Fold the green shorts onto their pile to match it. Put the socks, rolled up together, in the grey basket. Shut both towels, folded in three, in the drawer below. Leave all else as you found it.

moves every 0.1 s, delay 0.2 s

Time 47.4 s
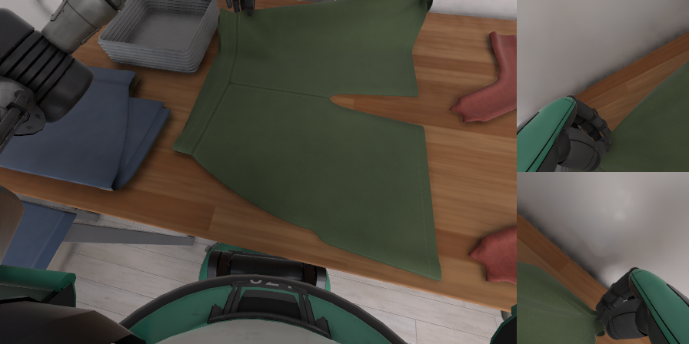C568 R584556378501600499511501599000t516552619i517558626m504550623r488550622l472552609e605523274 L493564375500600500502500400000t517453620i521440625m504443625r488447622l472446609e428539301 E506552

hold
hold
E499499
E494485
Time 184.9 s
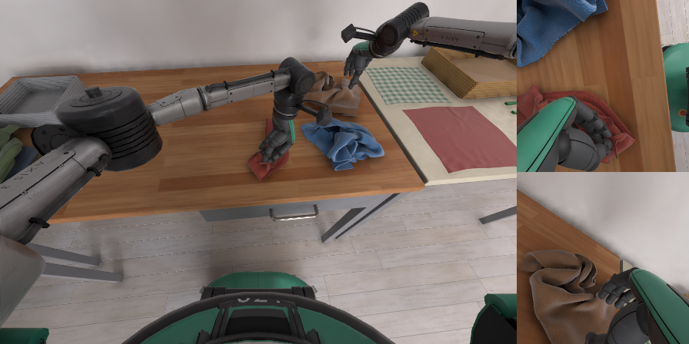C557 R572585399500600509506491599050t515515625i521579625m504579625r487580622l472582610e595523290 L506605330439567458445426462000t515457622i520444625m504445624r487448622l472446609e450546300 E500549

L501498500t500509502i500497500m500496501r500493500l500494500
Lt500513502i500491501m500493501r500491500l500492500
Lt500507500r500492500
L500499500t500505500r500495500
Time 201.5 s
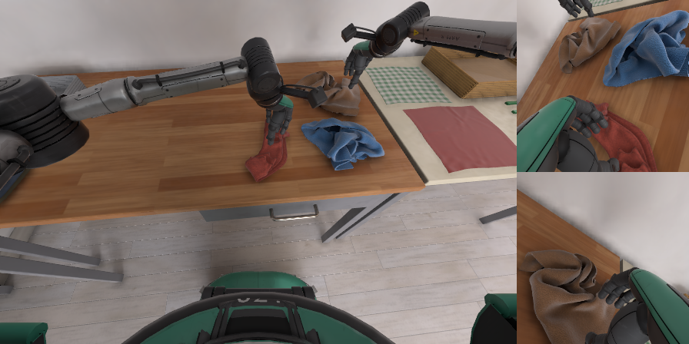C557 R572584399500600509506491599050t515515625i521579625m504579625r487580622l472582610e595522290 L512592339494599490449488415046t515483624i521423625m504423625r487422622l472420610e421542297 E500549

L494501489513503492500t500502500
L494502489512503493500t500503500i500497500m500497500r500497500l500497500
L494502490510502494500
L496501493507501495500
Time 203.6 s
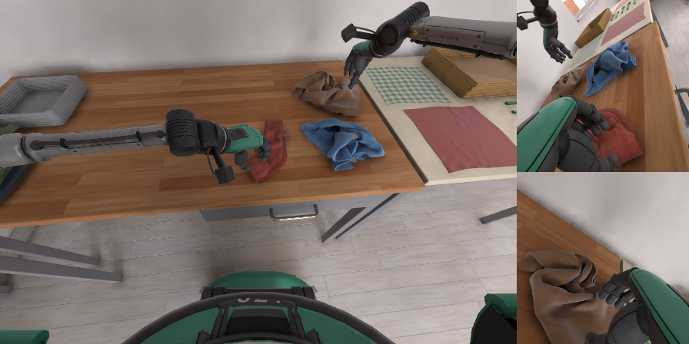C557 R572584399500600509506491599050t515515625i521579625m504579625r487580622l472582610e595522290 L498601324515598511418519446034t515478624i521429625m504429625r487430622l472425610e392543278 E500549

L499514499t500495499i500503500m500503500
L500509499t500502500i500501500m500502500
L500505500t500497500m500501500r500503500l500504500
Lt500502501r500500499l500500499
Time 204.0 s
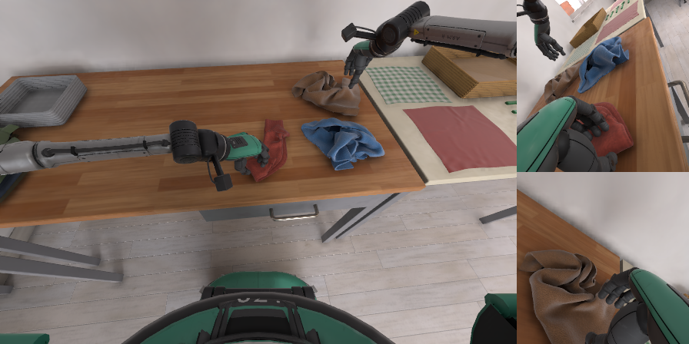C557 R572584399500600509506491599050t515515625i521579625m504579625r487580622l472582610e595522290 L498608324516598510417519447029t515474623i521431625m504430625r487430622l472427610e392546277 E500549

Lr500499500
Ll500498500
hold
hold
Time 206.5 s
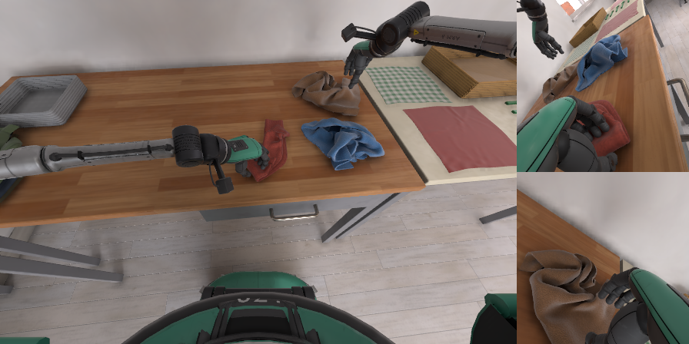C557 R572584399500600509506491599050t515515625i521579625m504579625r487580622l472582610e595522290 L498610324517598511417520448027t515473624i521432625m504431625r487434622l472432609e393548277 E500549

L501500500503500497500t501492498m500503500
L501501500503500497500i500504500m500503500r500502500l500502500
L501502500502500497500t500497500m500503500r500502500l500502500
L500501501502500496500t500496499i500504499m500503499r500503500l500503500
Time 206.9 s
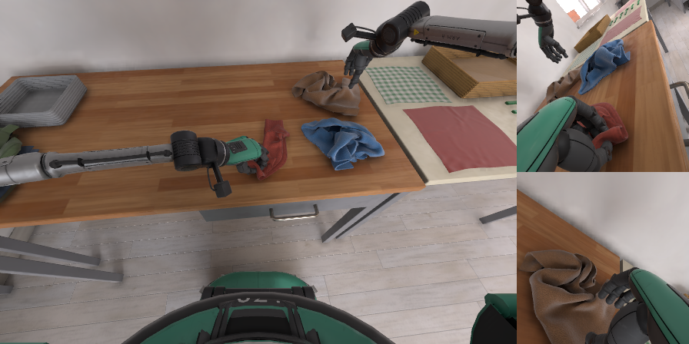C557 R572584399500600509506491599050t515515625i521579625m504579625r487580622l472582610e595522290 L499610324522596515419527448008t516459620i520438623m504435624r487436622l472435609e392550275 E500549

L501501501502500496500t500495499i500505499m500503500r500503500
L501501501502500497500m500503500l500502500
L501501500502500497500t501495499i500505499r500502500
L501501500502500497500t501494498i500506498m500503499r500502500l500502500
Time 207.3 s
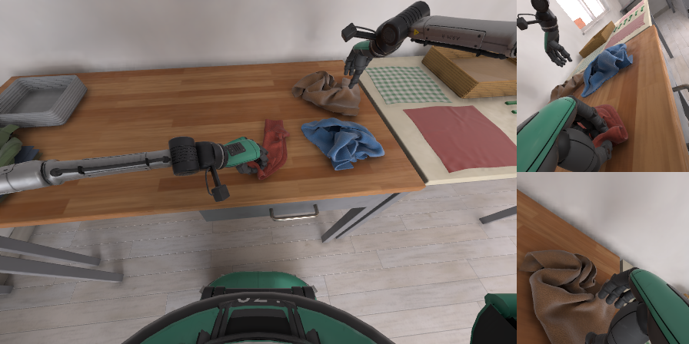C557 R572584399500600509506491599050t515515625i521579625m504579625r487580622l472582610e595522290 L500611325527595517420532449005t516459621i520439624m504438624r487440622l472438609e391552273 E500549

L501501500502500496500
L501501501502500497500m500503499l500502500
Li500506499r500501500
L500501500
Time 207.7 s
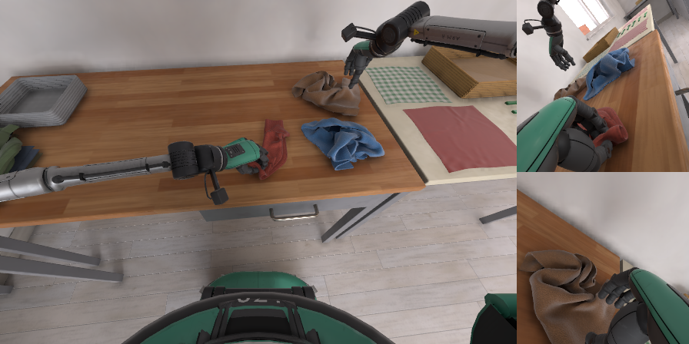C557 R572584399500600509506491599050t515515625i521579625m504579625r487580622l472582610e595522290 L500611325532593520422538450004t516458621i521440624m504439624r487442622l472440609e390554271 E500549

L500502500t500494498
Lt500493498i500507498m501503500r500501500l500501500
hold
Lt501492498r500501500
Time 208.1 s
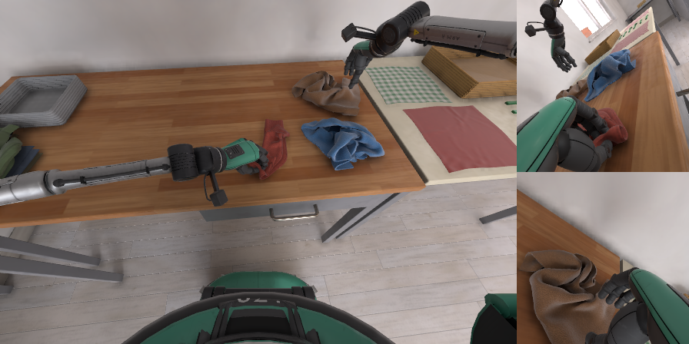C557 R572584399500600509506491599050t515515625i521579625m504579625r487580622l472582610e595522290 L500611325533592521422539451003t516459621i521440625m504440624r487443622l472441609e390554271 E500549

Li499508498m500504499r500502500l501501500
hold
Lt500491497l500501500
Li500509497m500504499l500502500
Lr500501500
L500500500r500502500
L501499500499500502500t501490496m500505498
L501499501497499504500
L502496501495499506500
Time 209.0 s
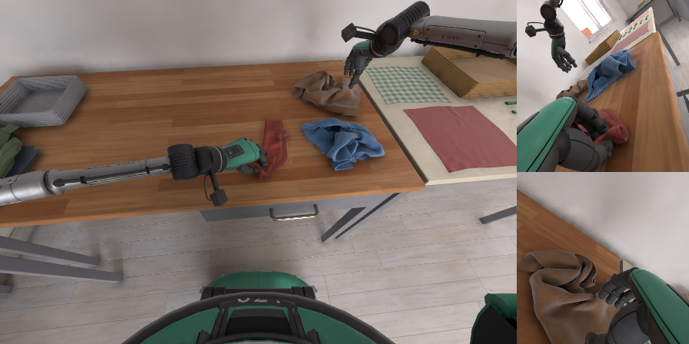C557 R572584399500600509506491599050t515515625i521579625m504579625r487580622l472582610e595522290 L500611325533592521422539451003t516458622i521440625m504441625r487445622l473444609e390554271 E500549

L502493501494499508500
L503490502493498510500
L503489503493498511500
L504489503492498511500
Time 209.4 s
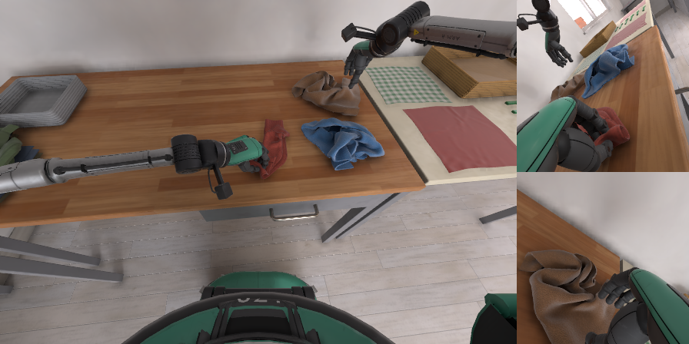C557 R572584399500600509506491599050t515515625i521579625m504579625r487580622l472582610e595522290 L500609326523596515420527447002t516458622i521440625m504442625r487446622l473444609e393549277 E500549

L504490503492498511500i499510497
L504491503492497511500
L504491504492496511500
L506491505492494510500l500501500
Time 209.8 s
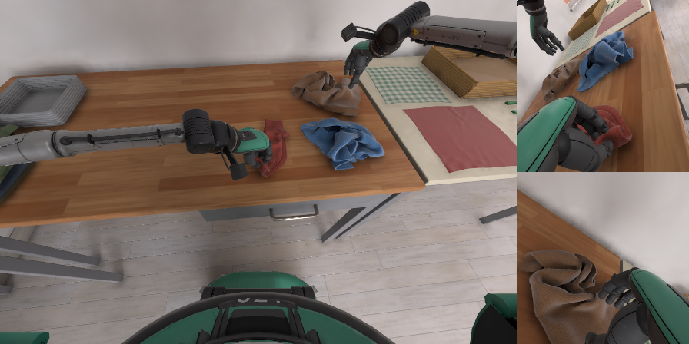C557 R572584399500600509506491599050t515515625i521579625m504579625r487580622l472582610e595522290 L501605326506600504418507443003t516459622i521441625m504442625r487446622l473444609e400543285 E500549

L507492506492493509500
L507493507492493509500t501488496
L507493508492494509500e526488516
L508494508492494509500
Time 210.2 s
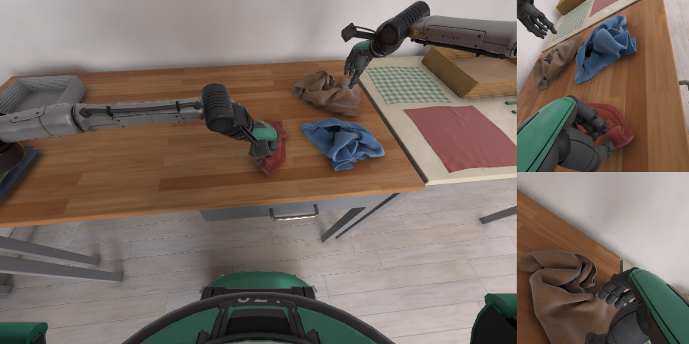C557 R572584399500600509506491599050t515515625i521579625m504579625r487580622l472582610e595522290 L503602328493600493423490437003t516459622i521441625m504442625r487446622l473445609e407541290 E500549

L508495509492493510500m501504499r500501500
L509496509492493509500
L509497509492493509500
L508500509492493508500t501487495i499510497m500505498l500501500
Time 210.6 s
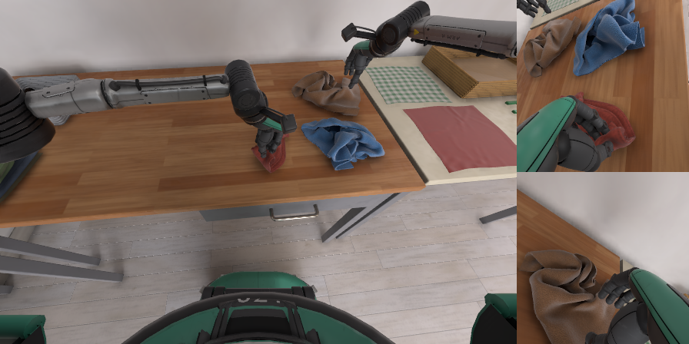C557 R572584399500600509506491599050t515515625i521579625m504579625r487580622l472582610e595522290 L506600332480595478433470432003t516460623i521441625m504442625r487446622l473445609e421536298 E500549

L508501510491492507500
L508503511491492506500
L509504511491492506500r500501499
L510506511491492506500
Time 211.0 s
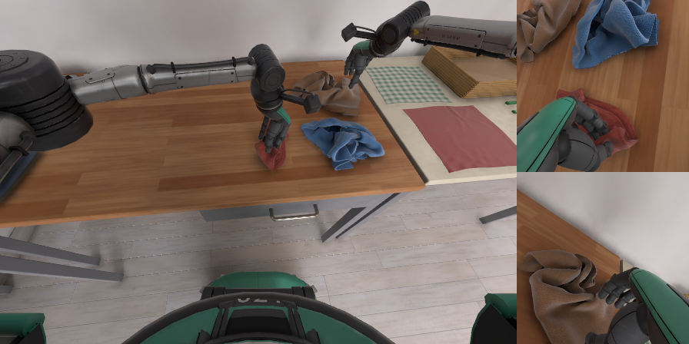C557 R572584399500600509506491599050t515515625i521579625m504579625r487580622l472582610e595522290 L509600335472588462446453430002t516460623i521442626m504443625r487447622l472446609e434536301 E500549

L510507511492491506500
L509507510493492506500
L507507509493494505500
L505506507495495504500
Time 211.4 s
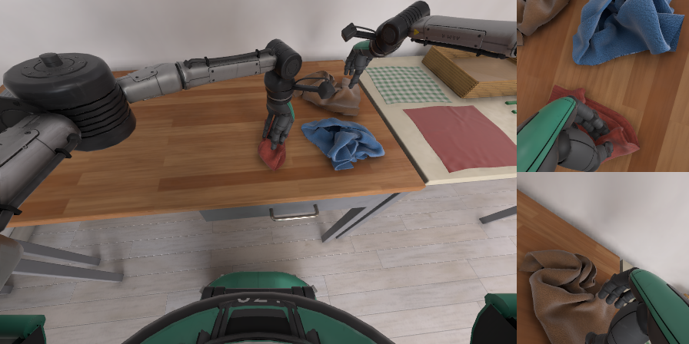C557 R572584399500600509506491599050t515515625i521579625m504579625r487580622l472582610e595522290 L513602340470580447459440432002t515460623i521442625m504443625r487448621l472446609e449538301 E500549

L504504505497497503500
hold
L500500501500499500500
L499500500
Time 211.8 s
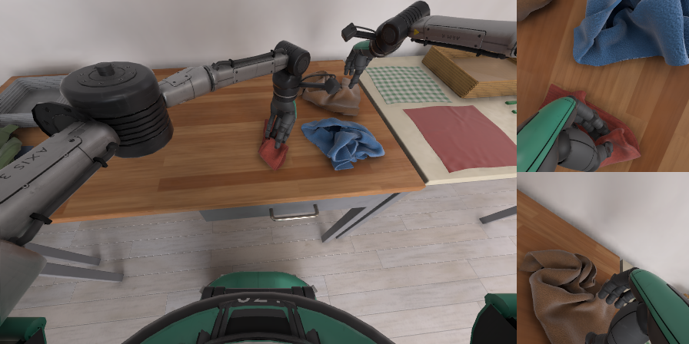C557 R572584399500600509506491599050t515515625i521579625m504579625r487580622l472582610e595522290 L515605342469574440466433434002t515460623i521442625m504443625r487448621l472446609e459539300 E500549

hold
hold
hold
hold
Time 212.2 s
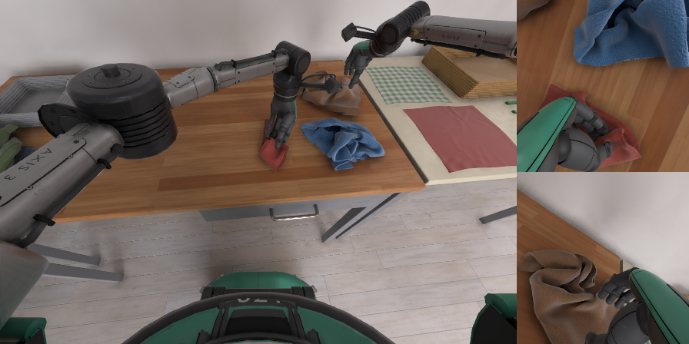C557 R572584399500600509506491599050t515515625i521579625m504579625r487580622l472582610e595522290 L515605342470574440467433434002t515460623i521442625m504443625r487448621l472446609e458539300 E500549

hold
L501500501501500500500
L501500501502500499500
L501501502504500498500t501490497i500507498m500503499r500499501l500499500
L501501503505500497500t500499500i500502499m500500499r500495501l500495500
L502502504506500497500t500505501i500499500m500498500r500493500
L502502504507500497500t500506501i500498500m500498500r500493500l500494500
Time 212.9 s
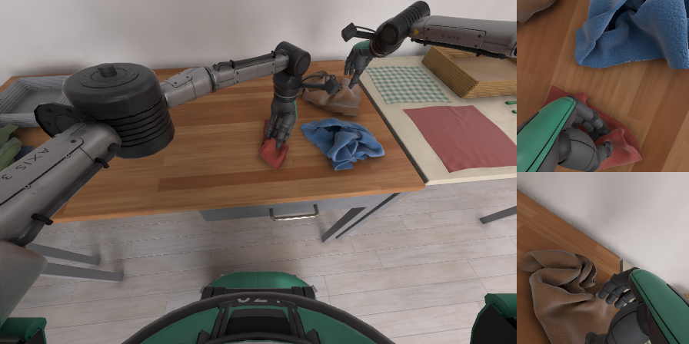C557 R572584399500600509506491599050t515515625i521579625m504579625r487580622l472582610e595522290 L516605343471576442466436432003t515460623i521442626m504443625r487448621l472446609e457539300 E500549

L501502504508500497500t500508501i500496500m500496501r500494500l500494500
L501501503508500496500t500505500i500498499m500498500r500497500l500496500
L501500502508500496500i500497500m500497500r500497500l500496500e484496502
L500500501507500496500
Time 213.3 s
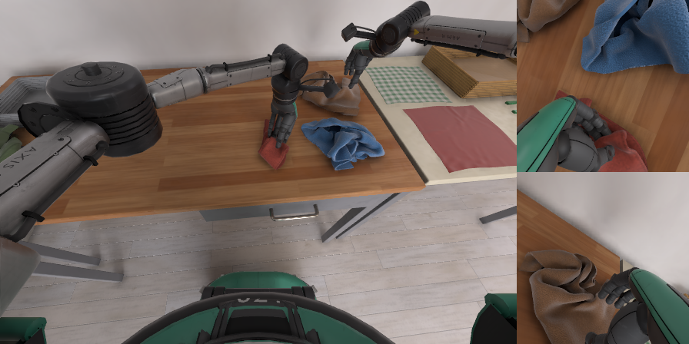C557 R572584399500600509506491599050t515515625i521579625m504579625r487580622l472582610e595522290 L517606345475583450463444426011t515466625i521440626m504440625r487440622l472439609e452539301 E500549

L500500500507500496500t500502500i500497500m500497500r500497500l500497500
L500500500507500496500t500502500i500497500m500497500r500497500l500497500
L500500501508500497500t500503500
L500500501508500497500t500503500i500498500m500497500r500497500l500497500
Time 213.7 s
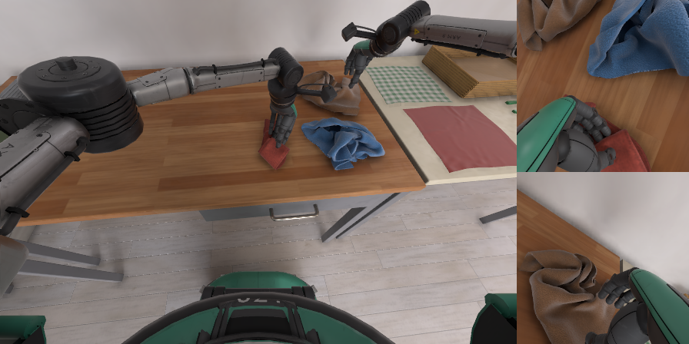C557 R572584399500600509506491599050t515515625i521579625m504579625r487580622l472582610e595522290 L517607346481590461460457419018t515470624i521437625m504437625r487436622l472434609e444538301 E500549

L500500500507500496500i500498500
L500500500507501496500t500502500i500497500m500497500r500497500l500497500
L500501500508501496500t500502500i500498500
L500500500508500496500t500503500i500498500m500498500r500498500l500498500
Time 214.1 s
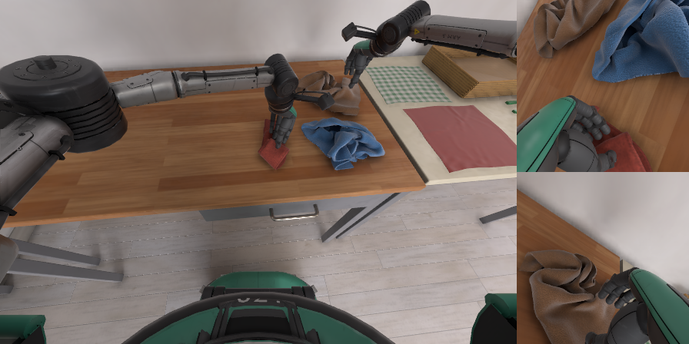C557 R572584399500600509506491599050t515515625i521579625m504579625r487580622l472582610e595522290 L517607347485595472458468415024t515473624i521434625m504433625r487433622l472431609e438538301 E500549

L500500500507500496500
L500500500507500496500t500503500i500498500m500498500r500498500l500498500
L500500499507500496500i500498500e491497499
L499500499507500497500t500502500i500498500m500498500r500498500l500497500
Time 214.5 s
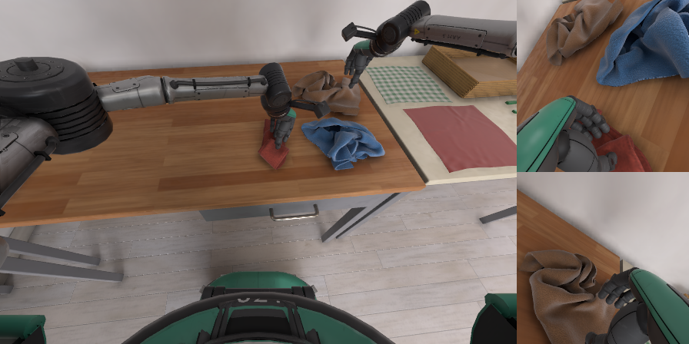C557 R572584399500600509506491599050t515515625i521579625m504579625r487580622l472582610e595522290 L518607347491598483456480413029t515475624i521431625m504431625r487431622l472429609e433538300 E500549

L499500499507500497500l500498500
L500501499506500497500t500501500i500499500m500498500r500498500
L500500499504500498500i500499500m500499500
L500500499503500498500
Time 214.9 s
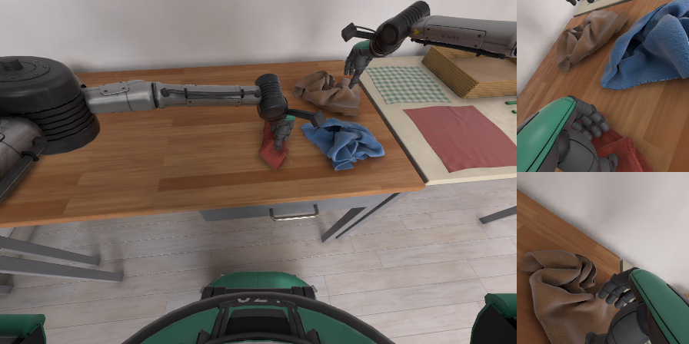C557 R572584399500600509506491599050t515515625i521579625m504579625r487580622l472582610e595522290 L518607347496600493455492411033t515477624i521429625m504429625r487428622l472426609e430538300 E500549

hold
hold
hold
hold
